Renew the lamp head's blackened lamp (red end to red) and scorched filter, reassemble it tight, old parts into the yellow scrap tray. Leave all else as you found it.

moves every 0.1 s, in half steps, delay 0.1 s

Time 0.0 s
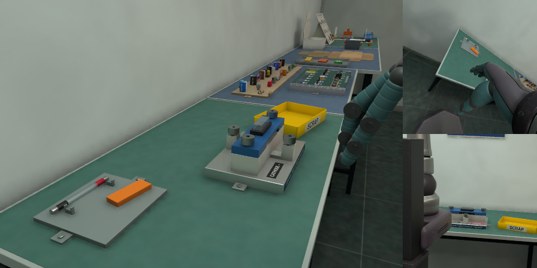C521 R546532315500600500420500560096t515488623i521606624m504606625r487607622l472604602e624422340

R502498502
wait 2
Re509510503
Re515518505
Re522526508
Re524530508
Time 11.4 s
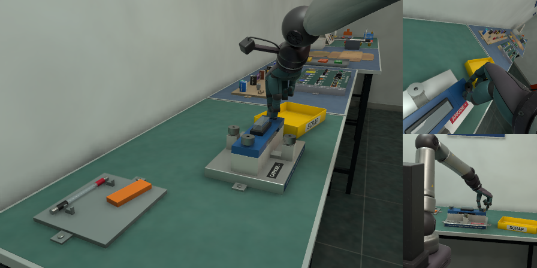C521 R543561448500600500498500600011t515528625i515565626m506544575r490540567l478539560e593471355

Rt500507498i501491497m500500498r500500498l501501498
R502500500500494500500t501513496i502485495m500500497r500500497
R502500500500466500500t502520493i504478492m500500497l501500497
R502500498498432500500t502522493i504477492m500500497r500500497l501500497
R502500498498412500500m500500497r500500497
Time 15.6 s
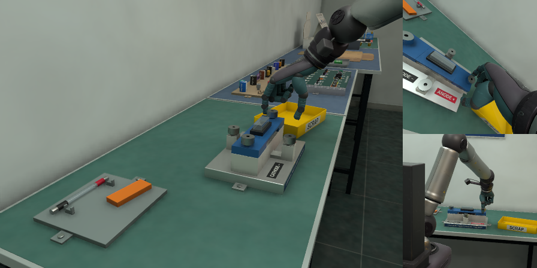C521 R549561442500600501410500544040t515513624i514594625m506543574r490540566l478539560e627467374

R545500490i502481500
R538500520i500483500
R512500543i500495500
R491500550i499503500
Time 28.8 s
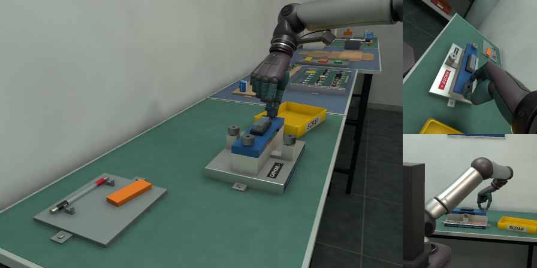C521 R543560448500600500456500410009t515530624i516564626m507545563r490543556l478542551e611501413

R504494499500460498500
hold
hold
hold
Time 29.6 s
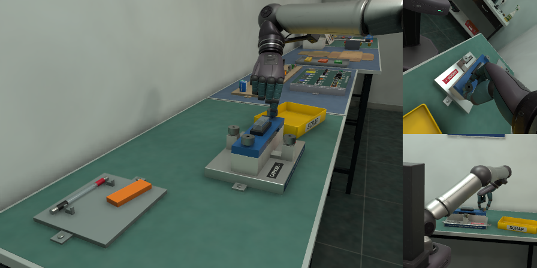C521 R543560448500600500475500403012t515528624i516566626m507545563r490543556l478542551e608504414

R502500500500610500500t500495500i500505500m500499503r500499502l500499501
R502500498500620500500i499504499m500499507r500496504l500498505
R502500498500624500500i499502499m500498507r500499505l500499504
R502500498500624500500m500499507r500497505l501498504
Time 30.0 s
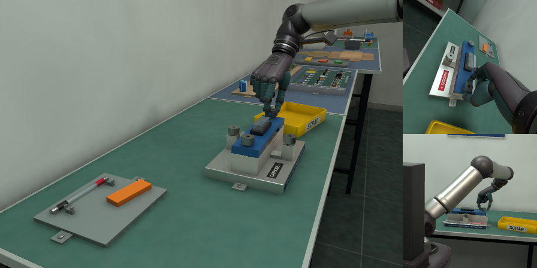C521 R543560448500600500426500432018t515524624i515571626m507544567r490541558l478540553e620493409

R502500498500624500500i500499500m499500505r500500506l501499504
R504500497500624502500l501499504
R504502497500624502500l500501503
R504500497500622502500m500501501r500500502l500500502
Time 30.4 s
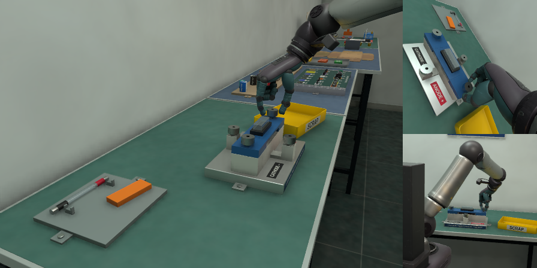C521 R543560448501600500400501508018t515523624i515571625m506543573r490541565l479539559e626475389

R504500499500612500500
R502498500502602500500
R502498500502594502500m500500501
R502498498502590502500
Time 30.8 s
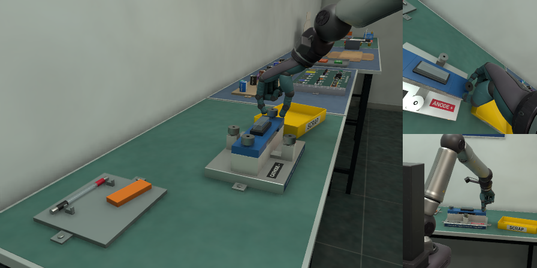C521 R543561448501600499421502561019t515523624i515570625m506544574r490540566l478539560e619469376

R502498500502588502500
R502498500502588500500
R502496500502596500500
R502496500502602500500
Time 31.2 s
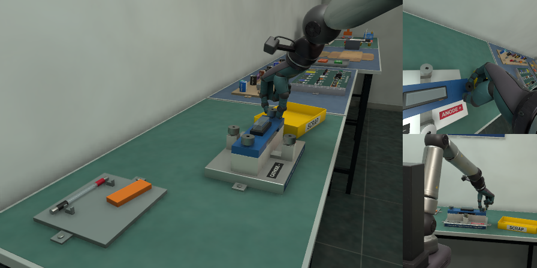C521 R543561448500600499469501595018t515523624i515570625m506543574r490540566l478539560e602468360

R502496502502612500500
R502496502504618499500
R502498502504622497500
R502498500502614498500
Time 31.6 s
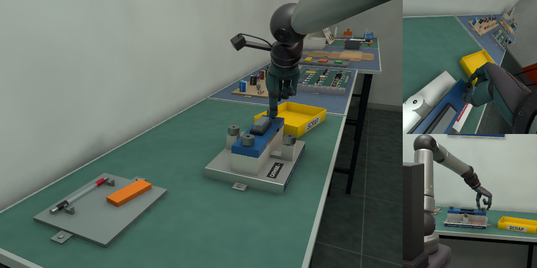C521 R543560448500600499527501596018t515523624i515570625m506543574r490540566l478539560e589474355

R504500497502578500500
R504500499
R506500499500512500500
hold
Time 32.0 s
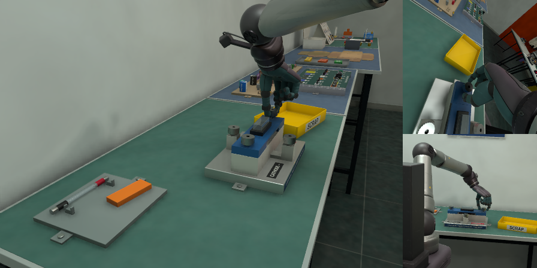C521 R543560448500600500565500576018t515523624i515570625m506543574r490540566l478539560e576483355

hold
Rt501505500i500495500
hold
Rt500505500i500495500
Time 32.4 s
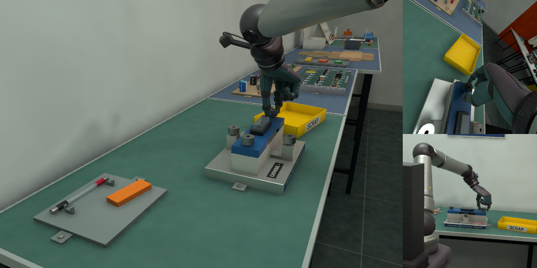C521 R543560448500600500565500576015t515525624i515568626m506543574r490540566l478539560e576483355

Rt500504500i500494500
Rt500504500i500495500
Rt500501500i500498500
Rt500508497i501492497m500500499r500500499l500501499
Rt501516495i502484494m500500497r500500497l501500497
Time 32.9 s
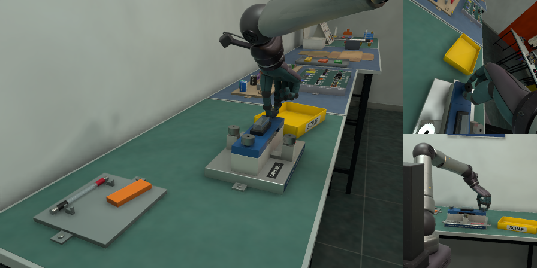C521 R543561448500600500565500576010t515529624i515564625m506543574r490540566l478539559e576483355

Rt502521493i503480492
Rt502520494m500500497r500500497l501501497
Ri503481494m500500497r500500497l501501497
Rm500500497r500500497
R502498500500490500500m500500497r500500497l500500498
R502496502500456500500
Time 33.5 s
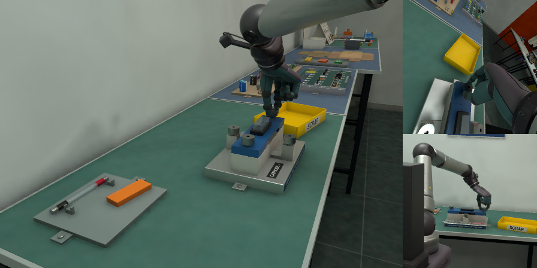C521 R543561448500600500565500576009t515529624i515563625m506544569r490540561l479540555e576483355

R502494502500418500500i503481493m500500497r500501497l500500498
R502492500500390502500
R502492500500382502500
R502492500500386502500m500500497r499501498l500501499
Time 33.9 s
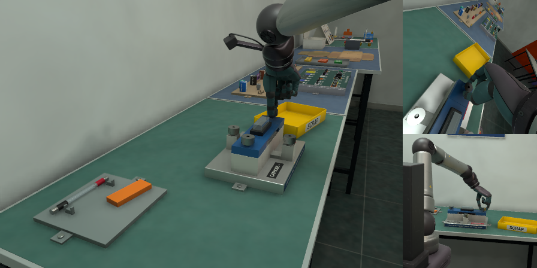C521 R543560448500600499522501597009t516529624i515563625m506544566r490541558l479540553e590473354

R502492498500390502500
R502492498500398502500
R502492498500406502500t500519494m500501499r500501499l500501499
R502492500502416502500
